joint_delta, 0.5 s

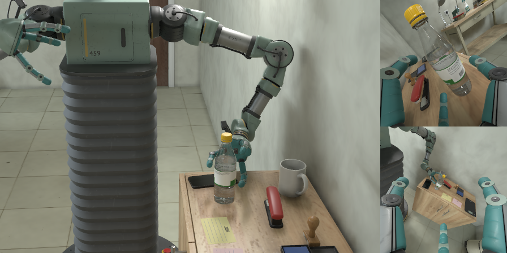R joints 68 37 -28 95 -93 108 -158, 472 -107 473, -14 91 -39, 99 13 -4, 142, tips 0 -82 147, 71 41 147, -71 41 147. L joints 47 75 -119 109 -67 -76 -97, 410 372 99, 95 -31 -9, -31 -95 0, 114, tips 0 64 147, 56 -33 147, -57 -33 147. Torso joints 433. Camera 1843 121 815, -92 8 -38, 8 100 1

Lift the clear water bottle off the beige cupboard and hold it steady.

R500500501501500500501500 L514470520480518526487489t500498500i496502500m504502500
